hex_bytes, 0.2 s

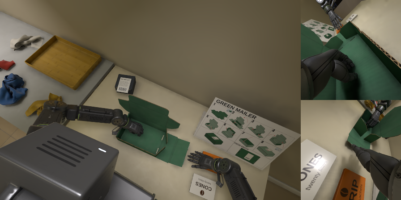R 296 993 102, 15 99 -9, -83 17 52, 25, tips 47 87 62, 23 121 81, 4 129 86, -15 122 82, -34 104 70. L -81 1018 295, 2 100 -1, -96 2 28, 18, tips 12 -24 105, 18 -54 105, 4 -54 105, -10 -55 102, -23 -56 92. Base. Camera 1036, 1 89 46, 100 -1 0

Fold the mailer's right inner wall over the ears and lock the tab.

8057FF7FE800800800AF480080080080080080080080080080080080080080080080380281F800800800C85800800800800800800800800800800800800800800800800800800
